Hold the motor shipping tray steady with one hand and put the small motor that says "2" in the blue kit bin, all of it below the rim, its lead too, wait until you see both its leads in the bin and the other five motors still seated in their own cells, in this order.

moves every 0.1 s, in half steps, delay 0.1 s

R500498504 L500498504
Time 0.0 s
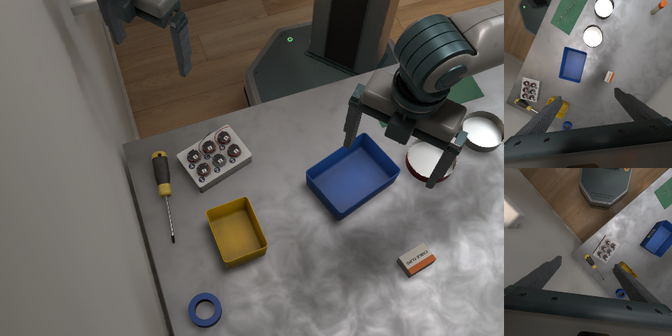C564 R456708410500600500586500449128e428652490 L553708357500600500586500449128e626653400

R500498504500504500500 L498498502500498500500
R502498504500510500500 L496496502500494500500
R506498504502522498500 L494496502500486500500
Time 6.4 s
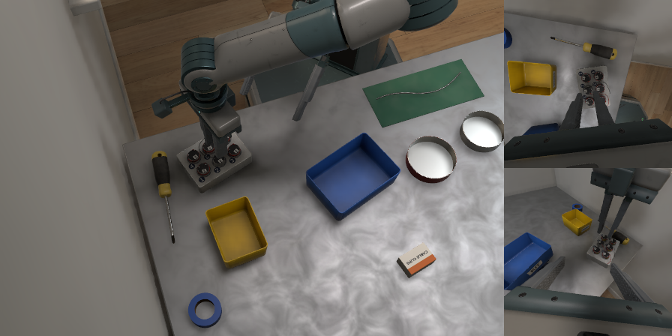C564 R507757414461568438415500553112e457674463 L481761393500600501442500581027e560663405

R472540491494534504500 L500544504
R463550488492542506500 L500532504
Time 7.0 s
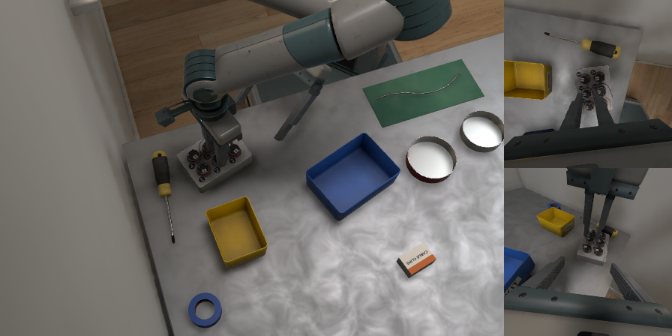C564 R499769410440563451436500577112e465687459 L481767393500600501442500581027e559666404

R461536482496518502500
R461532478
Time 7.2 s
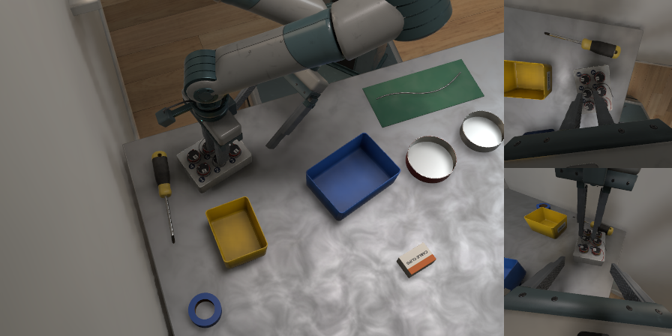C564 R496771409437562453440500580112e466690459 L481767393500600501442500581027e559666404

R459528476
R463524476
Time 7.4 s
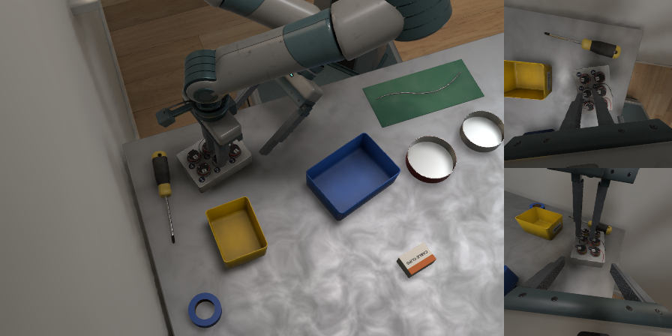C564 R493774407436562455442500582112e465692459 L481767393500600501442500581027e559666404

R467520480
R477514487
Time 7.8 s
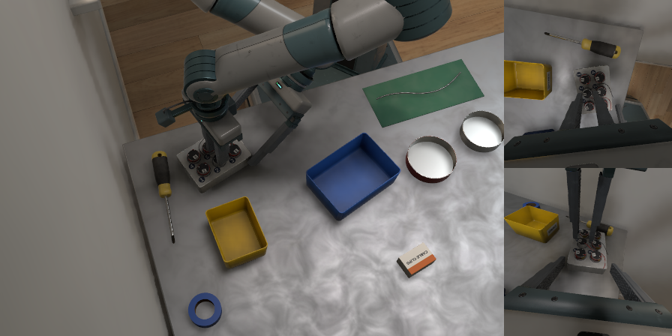C564 R488777404436562455443500582112e463693460 L481767393500600501442500581027e559666404

hold
hold
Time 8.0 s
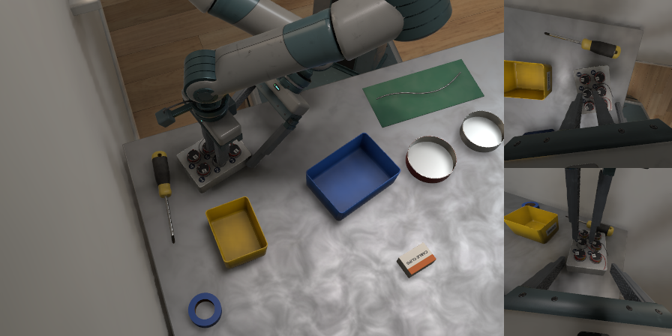C564 R488777404436562455442500582112e462693460 L481767393500600501442500581027e559666404

R500498502500500502460
R500498502500500502460
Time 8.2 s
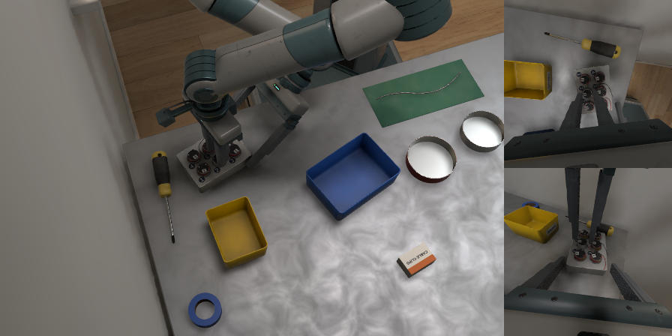C564 R488777404436562455442500582100e462693460 L481767393500600501442500581027e559666404

R500498502500500500460
R500498502500500500490
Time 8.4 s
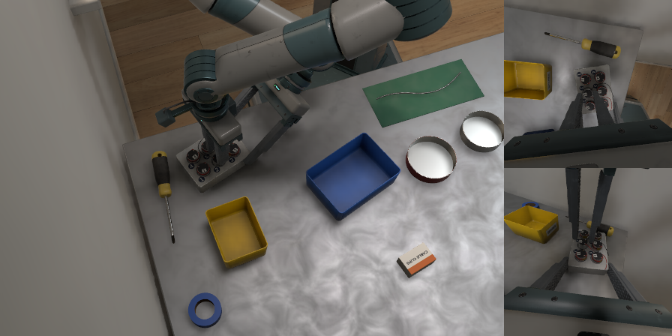C564 R488777404436562455442500582093e463693460 L481767393500600501442500581027e559666404

R500498502500500500490
R500498502500500500490
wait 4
L500504502
L500512502498498500500
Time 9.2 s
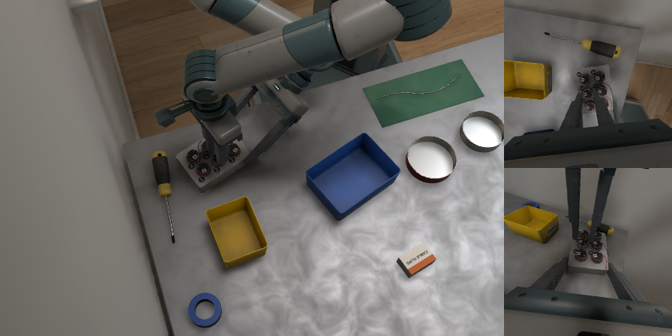C564 R488777404436562455442500582093e462693460 L481767393500600501442500581027e559667404

L500520502
L500524502
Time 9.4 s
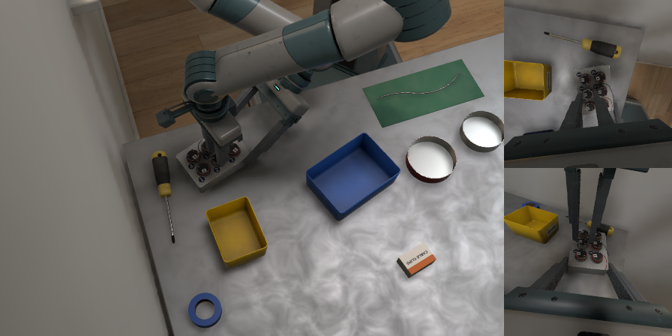C564 R488777404436562455442500582093e462693460 L481769393500600500441500581027e559667404

L500526502
L500524502
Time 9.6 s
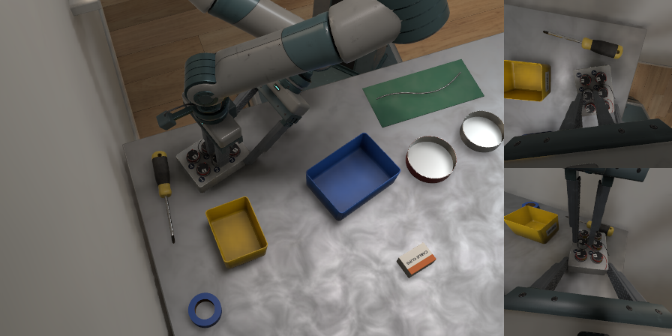C564 R488777404436562455442500582093e462693460 L481771393500600500441500581027e558669404

L500516502
L500508502
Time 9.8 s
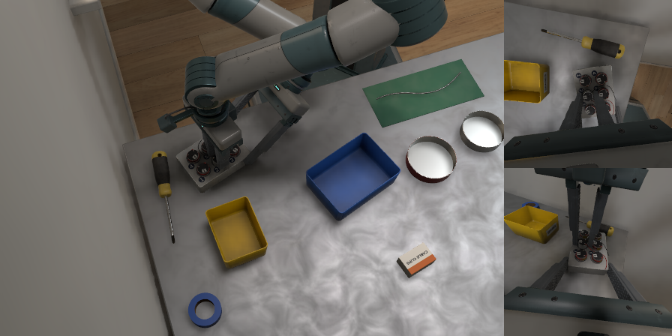C564 R488777404436562455442500582093e463693460 L481773393500600500441500581027e558670404

hold
hold
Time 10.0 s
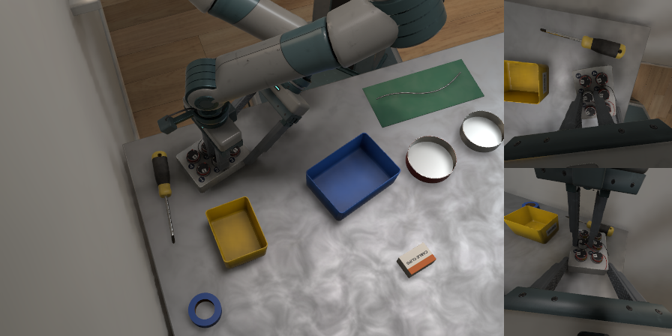C564 R488777404436562455442500582093e462693460 L481773393500600500441500581027e558670404

hold
L500498502500500500473
hold
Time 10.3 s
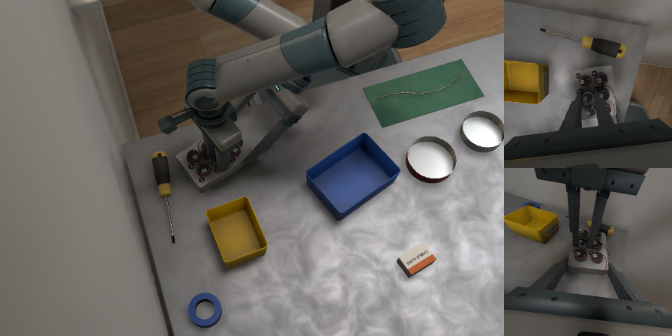C564 R488777404436562455442500582093e462693460 L481773393500600500441500581023e558670404

hold
hold
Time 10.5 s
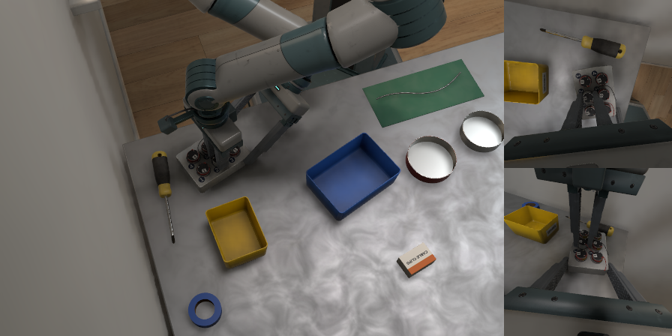C564 R488777404436562455442500582093e462693460 L481773393500600500441500581023e558670404

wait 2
L500486502
L500472502
L500456502
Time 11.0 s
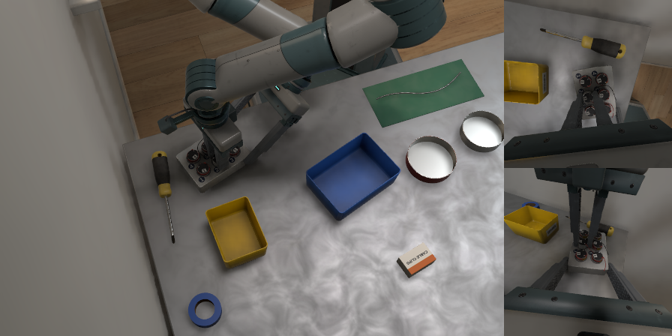C564 R488777404436562455442500582093e462693460 L481773393500600500441500581023e558669404

L502444502
L504432502
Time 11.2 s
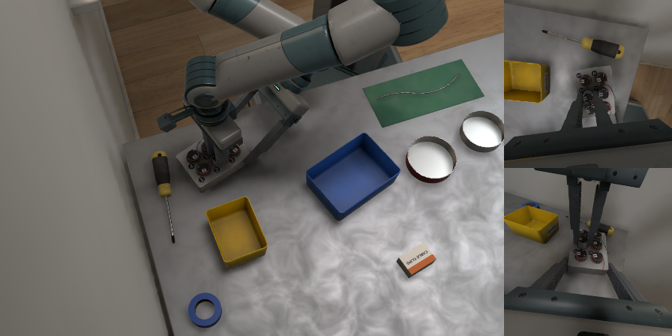C564 R488777404436562455442500582093e462693460 L481768393500600500441500581023e559667404

L510424496498504500500e514454505
L529430481492514502500e538452496
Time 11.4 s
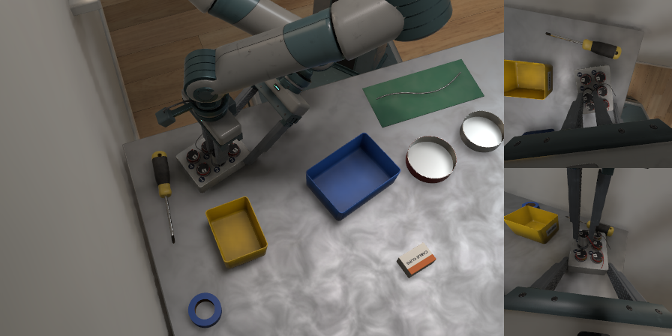C564 R488777404436562455442500582093e462693460 L481764392500600500441500581023e560664404

L554444461486526505500e567458485
L574458447482536509500e591464476
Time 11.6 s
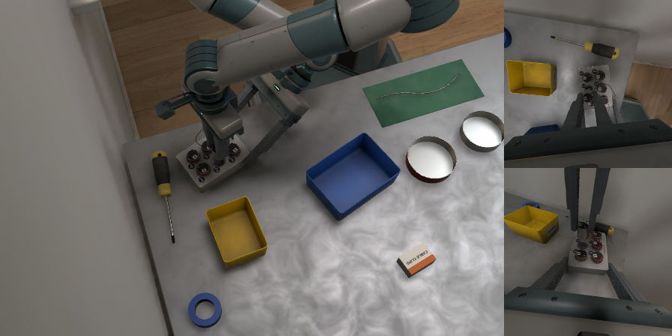C564 R488777404436562455442500582093e463693460 L483758391499600498444502583023e564659404

L583466438482540511500e605468475
L587470440480544511500e611474477
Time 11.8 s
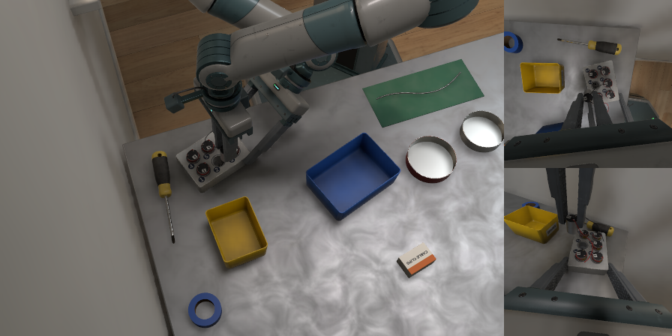C564 R488777404436562455442500582093e462693460 L491755385495600492455505589023e573656402

L587472444480544509500
L588476454478544509500
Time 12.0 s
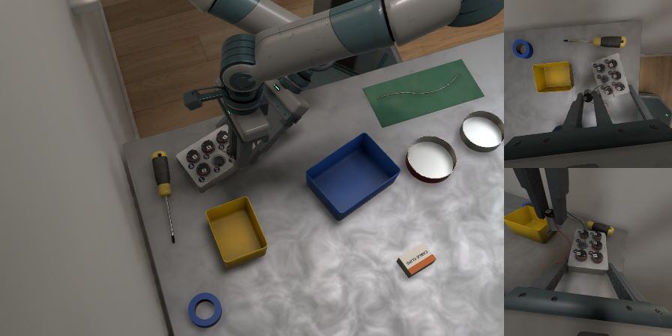C564 R488777404436562455443500582093e462693460 L498753380491599487466509594023e582654400

L588480462478544509500
L589484476478544511500
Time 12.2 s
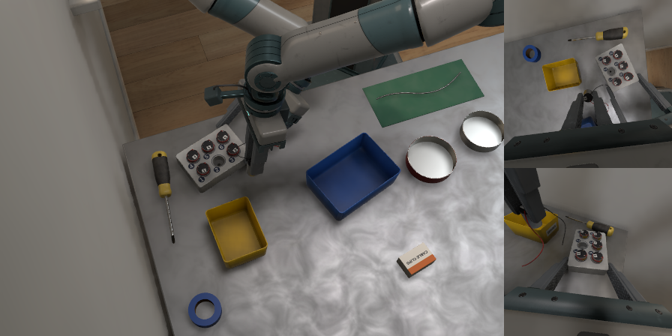C564 R488777404436562455443500582093e462693460 L505751376486598483478514596023e592652399

L588486490480544511500e638518490
L588490502480544511500e640530494
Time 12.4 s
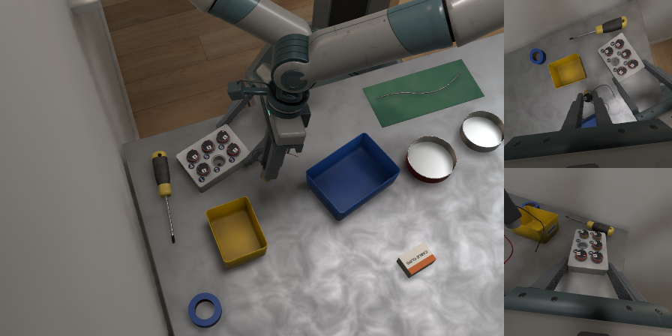C564 R488777404436562455443500582093e462693460 L510751375482596480486518597023e603652398

L587494512480544511500
L585496518478544511500
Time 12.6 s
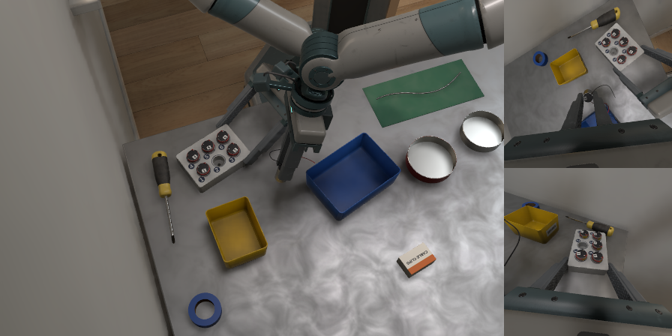C564 R488777404436562455443500582093e462693460 L519750375475594476500524597023e614655398

L585496524478544511500e643550513
L585496526478544509500e645558519
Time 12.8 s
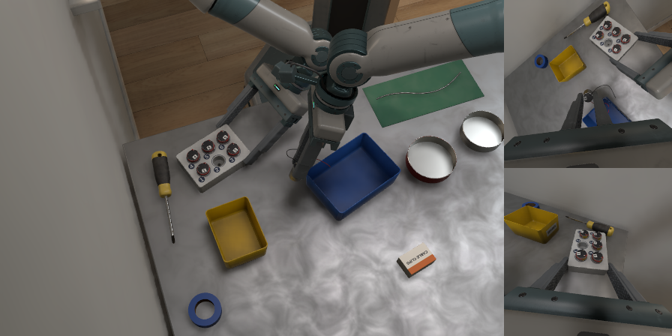C564 R488777404436562455443500582093e462693460 L524750376471592475508529595023e626657399

L585498526480544509500e644554529
L579498524482540509500
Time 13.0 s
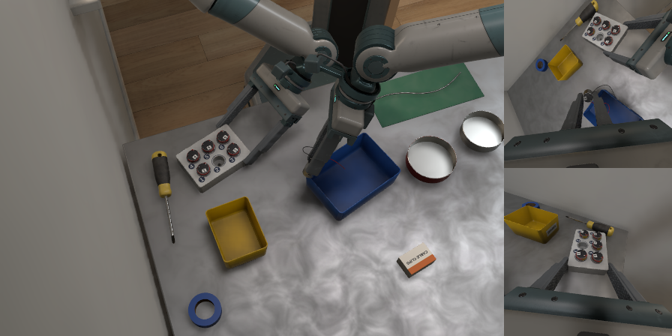C564 R488777404436562455442500582093e462693460 L531750378465590473519535592023e637662401

L567498523484536509500e614546537
L551496520486528507500e592546532
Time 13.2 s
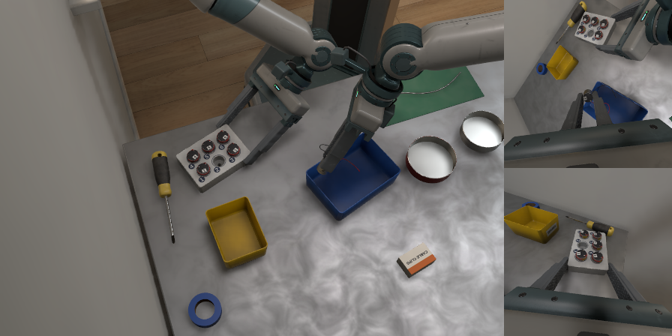C564 R488777404436562455442500582093e462693460 L537750379460587473528540587023e647665404

L537498514490520504500e567538525
L522498509e537528514
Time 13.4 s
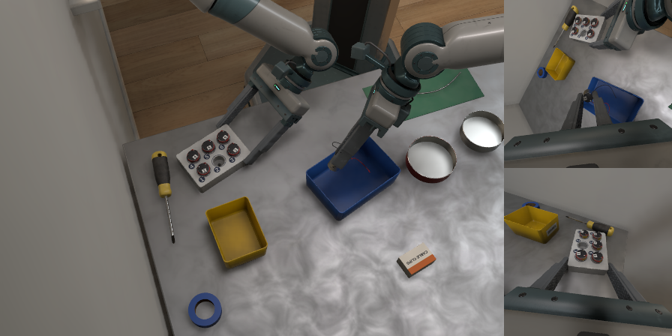C564 R488777404436562455442500582093e462693460 L542750381455585473535544583023e653669406

Le520516507
L504496504498502500500
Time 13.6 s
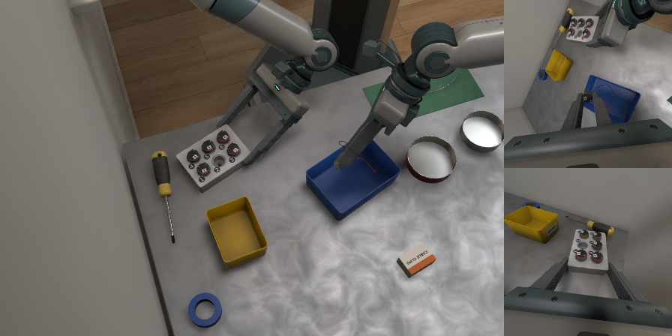C564 R488777404436562455442500582093e462693460 L543750381454585473536545582023e656671407

hold
L500498504
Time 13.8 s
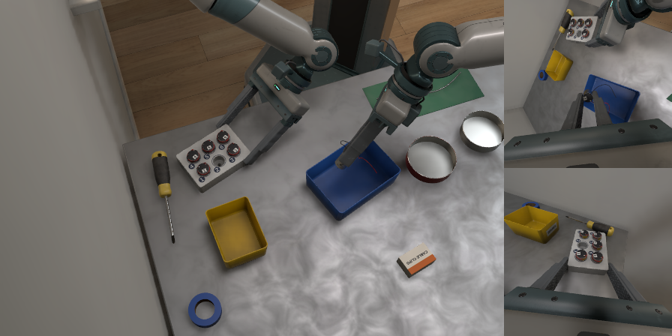C564 R488777404436562455442500582093e462693460 L543750381454585473536545581023e656671407

hold
L498500504500500500508
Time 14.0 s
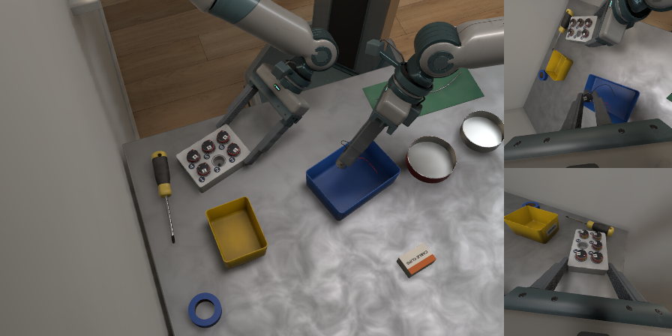C564 R488777404436562455442500582093e462693460 L544750381454585473536546581023e656671407

L498512502
L500528502
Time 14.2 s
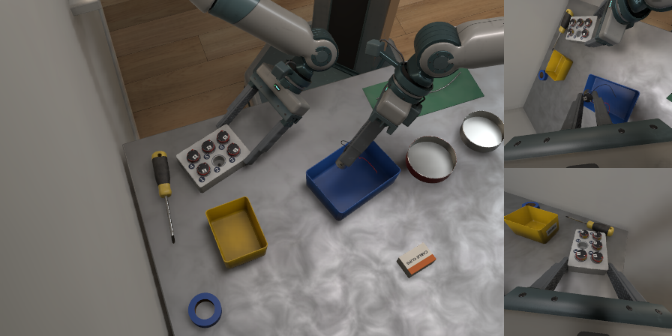C564 R488777404436562455442500582093e462693460 L544750381454585473536546581023e656671407

L500552502e490522490
L500572502e483530487
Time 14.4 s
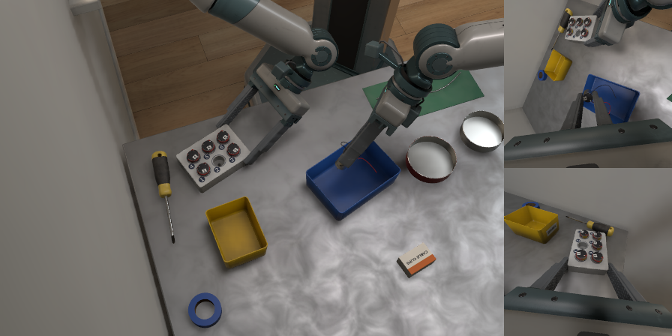C564 R488777404436562455442500582093e462693460 L543754381454585473536545581023e656673407

L500586502e481536485
L498588500
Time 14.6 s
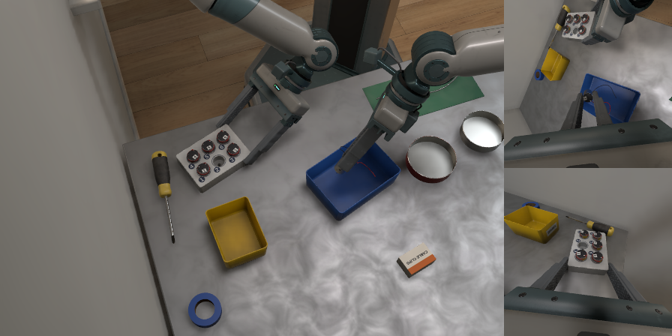C564 R488777404436562455442500582093e462693460 L543758381454585473537545581023e654675406

L500574502
L500558504
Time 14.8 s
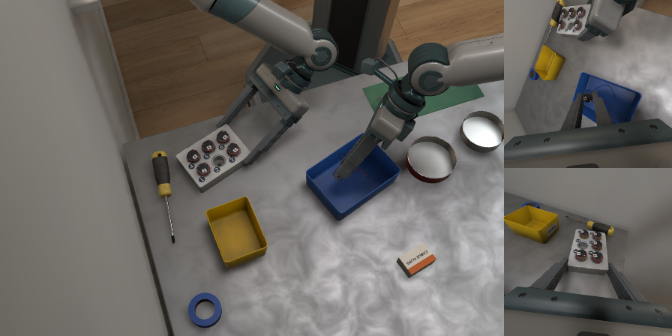C564 R488777404436562455442500582093e462693460 L543767381454585473536545581023e653679405

L500542502
L502530500
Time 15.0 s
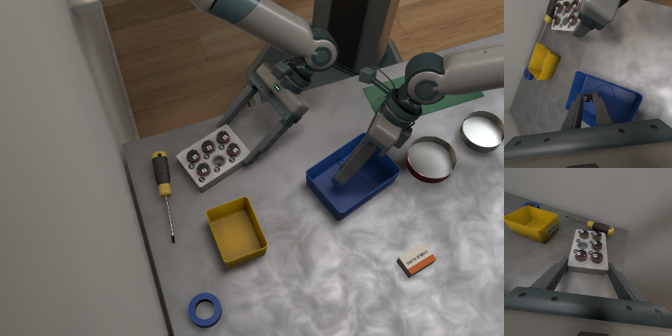C564 R488777404436562455442500582093e462693460 L543770381454585473536545581023e652681404

L508522496
L514514491
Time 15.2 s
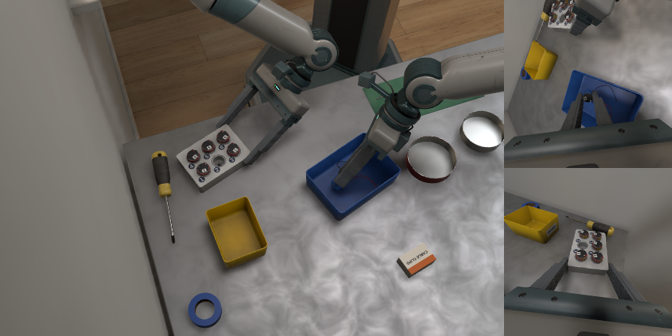C564 R488777404436562455442500582093e462693460 L544773381454585473536545581023e652682404

L520508489
L521508487500500500500
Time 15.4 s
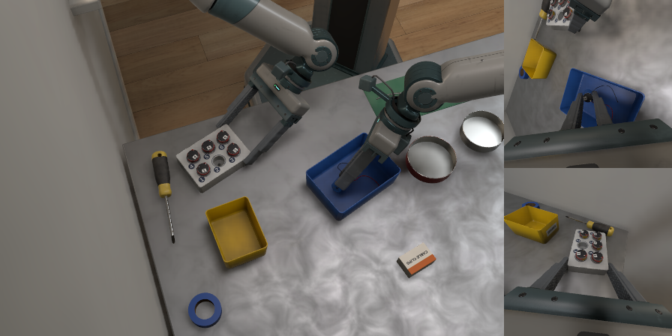C564 R488777404436562455442500582093e462693460 L545774380454585473536546581024e654683405

L519508485500500500508
L517508485
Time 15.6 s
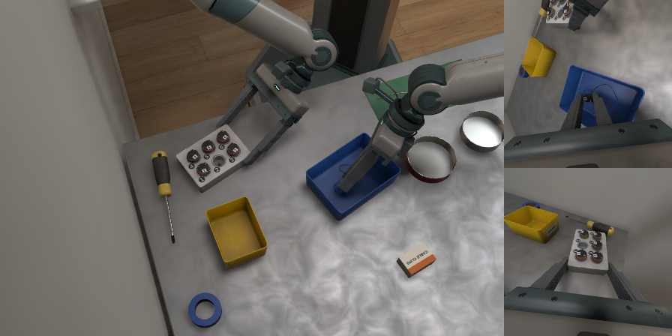C564 R488777404436562455442500582093e462693460 L546775379454584473536546581024e655683405

L512506489
hold
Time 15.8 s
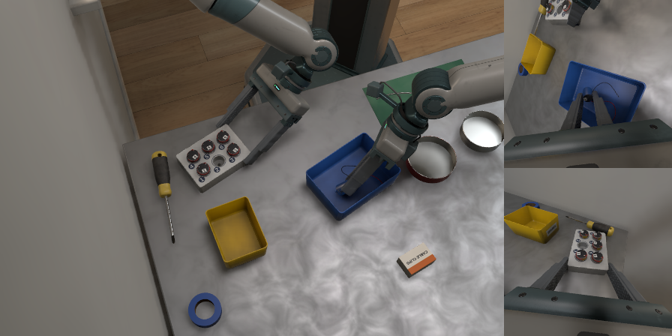C564 R488777404436562455442500582093e462693460 L548775377454584473536546581024e656683406

hold
hold
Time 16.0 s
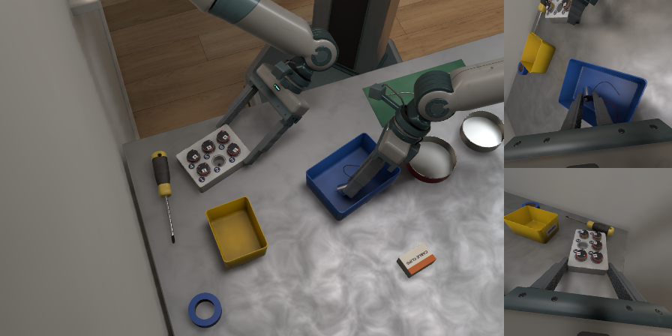C564 R488777404436562455442500582093e462693460 L548776377453584473536546581024e656683406

hold
hold
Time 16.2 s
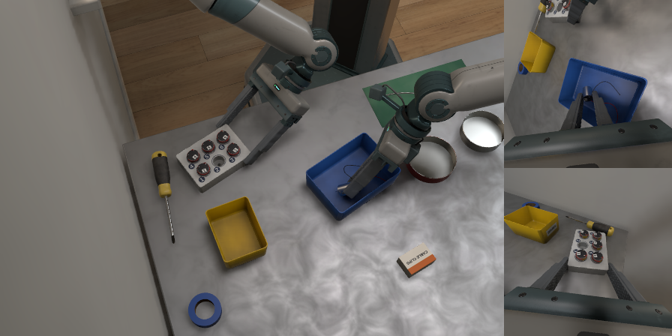C564 R488777404436562455442500582093e462693460 L548776377454584473536546581024e656683406

hold
L500500502500500498510
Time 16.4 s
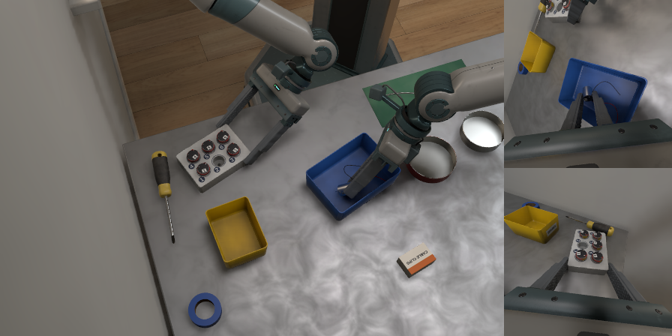C564 R488777404436562455442500582093e462693460 L548776377454584473536546581024e656683406

hold
hold
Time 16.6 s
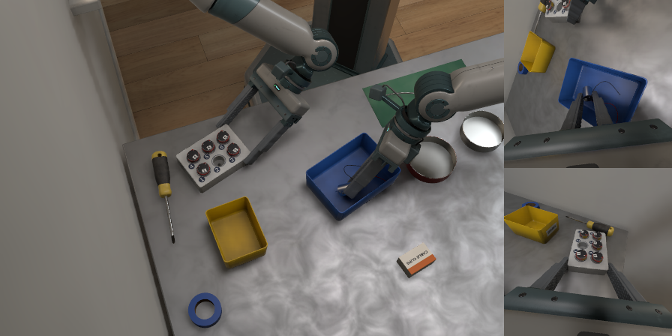C564 R488777404436562455442500582093e462693460 L548776376454585473536545581034e656683406

L498496502
hold
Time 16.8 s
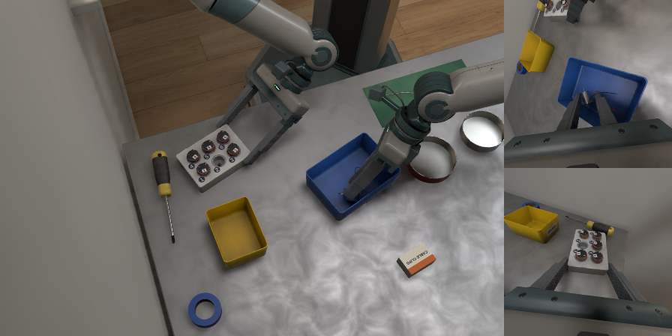C564 R488777404436562455442500582093e462693460 L548776376454585473537545581034e656683406

hold
hold
hold
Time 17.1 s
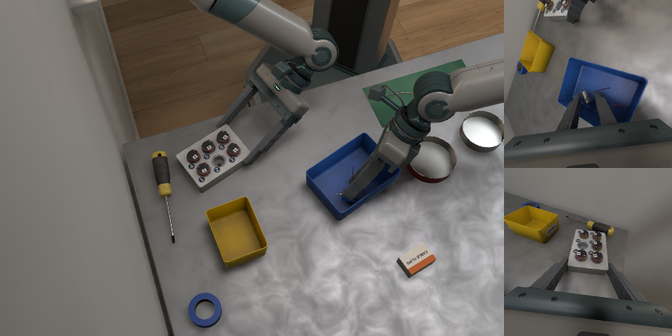C564 R488777404436562455442500582093e462693460 L548776377454585473537545581034e656683406

hold
hold
L498498504
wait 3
L504486506
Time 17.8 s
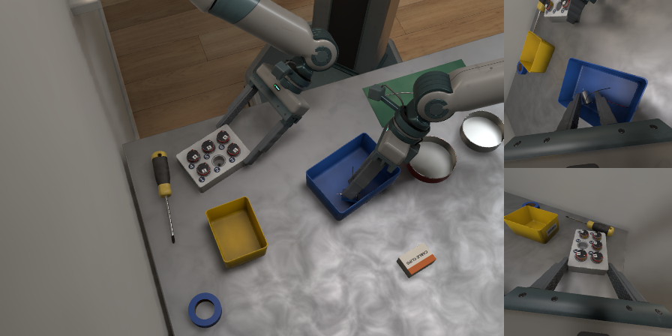C564 R488777404436562455442500582093e462693460 L548776377454585473537545581034e656683406

L510474510
L515460511e525500515
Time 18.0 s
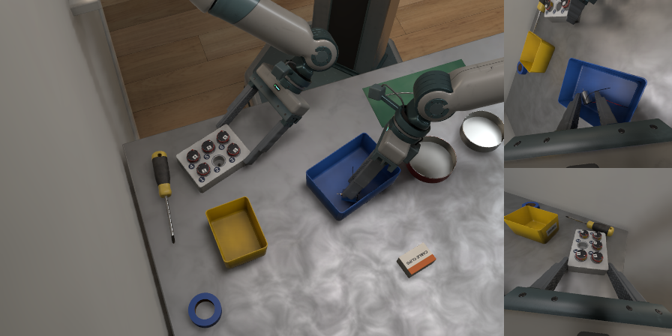C564 R488777404436562455442500582093e462693460 L549774377454585473537546581034e657683406

L517448513e531496519
L517428511e533482520
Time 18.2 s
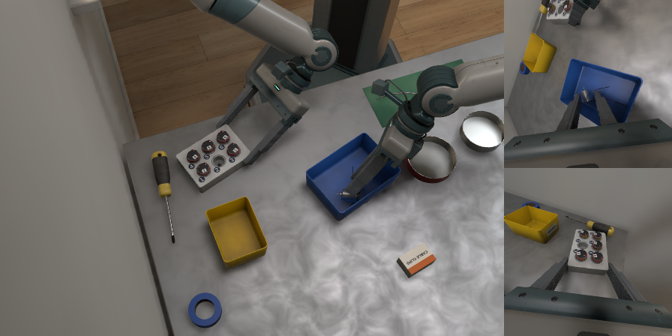C564 R488777404436562455442500582093e462693460 L550771378454585473537545581034e659683408

L516408505e533468522
L525396483502500496500
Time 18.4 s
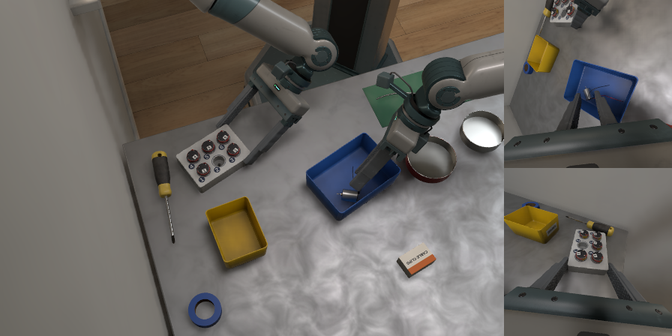C564 R488777404436562455442500582093e462693460 L552763378454585473537546581034e662681410

L534396456506500490500
L545400428507502486500
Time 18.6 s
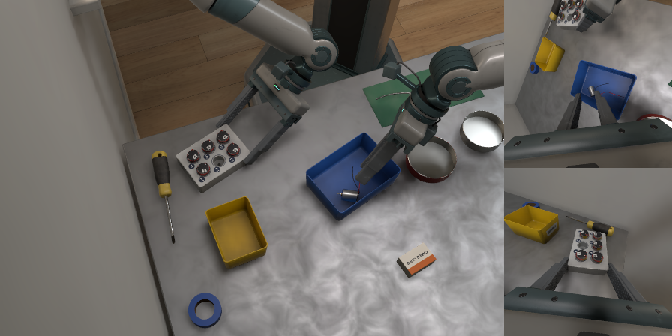C564 R488777404436562455442500582093e462693460 L555755374457586474538544582034e664677411

L550406414509502484540
L550414414509504484540
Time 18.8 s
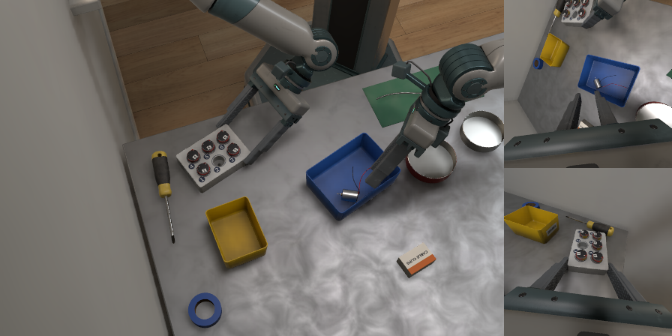C564 R488777404436562455442500582093e462693460 L559748367460589477540540583070e664674412

L544424422509502486540
L535440438507502488540
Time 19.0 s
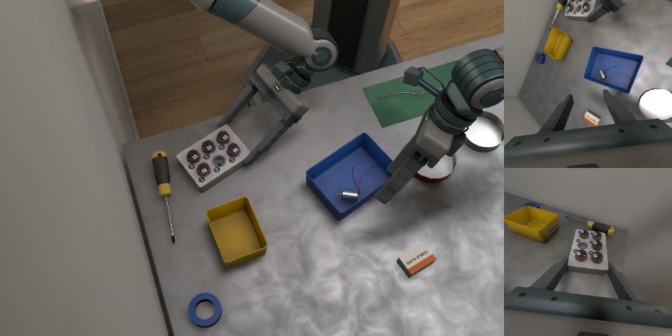C564 R488777404436562455442500582093e462693460 L563742360464591479542536583109e663672412

L526456455504500490524e482474493
L515472475502500494500
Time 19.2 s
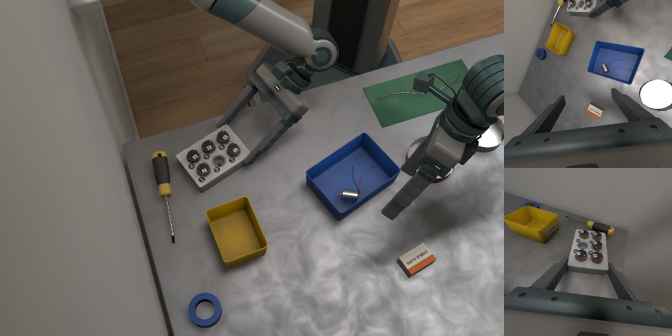C564 R488777404436562455443500582093e462693460 L565739357466592481544534584119e662670411

hold
L502492498500500498500
